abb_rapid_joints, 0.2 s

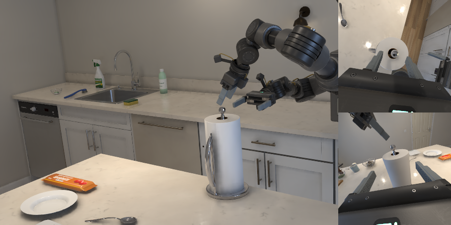R joints 64 -6 -76 98 -18 -19 -113, 411 314 1220, 7 99 -10, 100 -7 1, 110. L joints 20 116 3 131 -64 15 -36, 404 481 1290, 53 -5 -84, 7 -99 10, 62. Torso joints 845. Camera -539 1865 1670, 64 -73 -24, -76 -64 -9
T_ROB_R: MoveAbsJ [64.4,-5.5,-75.7,98.0,-18.3,-19.4,-112.8], vmax, fine, tool0;
T_ROB_R: g_MoveTo 110.0;
T_ROB_L: MoveAbsJ [20.5,115.5,3.4,130.8,-64.4,14.5,-36.1], vmax, fine, tool0;
T_ROB_L: g_MoveTo 62.3;
Set_torso [845.4];

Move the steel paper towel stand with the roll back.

T_ROB_R: MoveAbsJ [64.4,-5.7,-75.7,97.8,-18.3,-19.4,-112.8], vmax, fine, tool0;
T_ROB_L: MoveAbsJ [15.3,118.2,6.1,133.3,-63.3,10.5,-34.8], vmax, fine, tool0;
